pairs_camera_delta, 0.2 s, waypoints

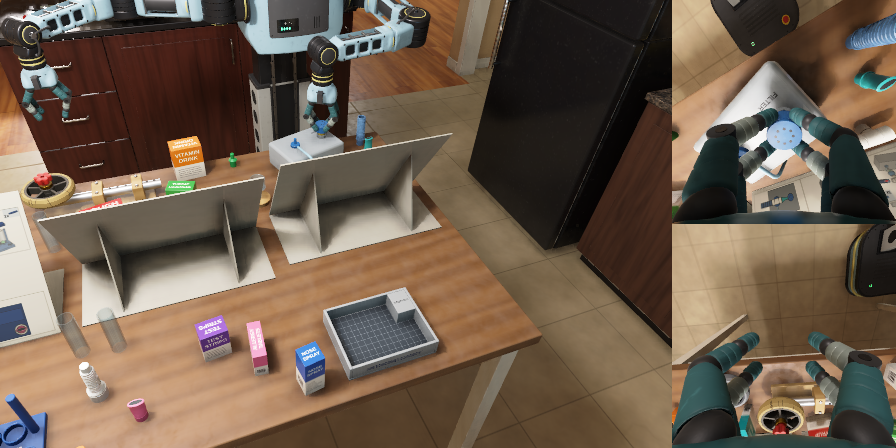R -793 -315 1383, -3 75 67, 96 -17 23, 50, tips 19 -33 131, 19 33 131, -19 33 131, -19 -33 131. L -42 -294 1462, -3 75 66, 99 11 -7, 10, tips 19 13 130, 19 -14 130, -19 -14 130, -19 15 130. Base. Camera 1731, 3 -75 -66

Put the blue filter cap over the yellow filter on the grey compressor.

R: position x=+0 y=+0 z=+0 grip=+1 thumb thumb_x=+0 thumb_y=+0 thumb_z=+0 index index_x=+0 index_y=+0 index_z=+0 middle middle_x=+0 middle_y=+0 middle_z=+0 ring ring_x=+0 ring_y=+0 ring_z=+0 | L: position x=-1 y=+10 z=+9 rotation rx=+0.1 ry=+0.0 rz=+0.0 grip=-10 thumb thumb_x=-1 thumb_y=-9 thumb_z=-4 index index_x=+1 index_y=+16 index_z=-7 middle middle_x=+1 middle_y=+16 middle_z=-7 ring ring_x=+1 ring_y=-18 ring_z=-8 | base forward=+0 left=+0 turn_left=+0.0
